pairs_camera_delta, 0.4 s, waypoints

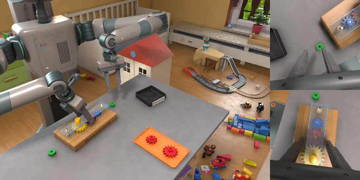R -230 125 1019, 24 59 77, 79 33 -51, 70. L -109 -1 1159, 7 90 44, -89 25 -37, 44. Base. Camera 738, -1 -83 -55

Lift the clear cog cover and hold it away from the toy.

R: position x=+0 y=+0 z=+0 grip=-5 | L: position x=+0 y=+1 z=+1 grip=-5 | base forward=+0 left=+0 turn_left=+0.0
